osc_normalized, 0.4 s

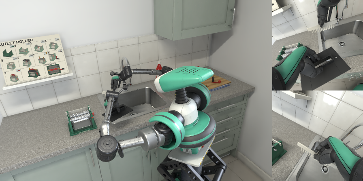R 612 -23 1125, 25 21 -95, 89 -44 13, 0, tips 16 40 124, 21 55 125, 4 52 125, -12 50 121, -27 51 109. L 466 117 1075, -9 -30 -95, -96 28 0, 20, tips 15 -27 125, 21 -62 126, 4 -62 125, -12 -61 121, -27 -59 110. Base. Camera -342 923 1805, 55 -70 -47, -81 -59 -7

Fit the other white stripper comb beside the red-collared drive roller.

[0.000, 0.000, 0.000, 0.000, 0.000, 0.000, 1.00, -0.008, -0.001, 0.003, 0.000, 0.000, 0.000, -0.002, 0.006, 0.004, 0.000, 0.000, 0.000, 0.000, 0.000, 0.000, 0.000, 0.000, 0.000, 0.000, 0.000, 0.000, 0.89, 0.000, 0.000, 0.000, 0.000, 0.000, 0.000, 0.000, 0.000, 0.000, 0.000, 0.000, 0.000, 0.000, 0.000, 0.000, 0.225, 0.614, 0.069]
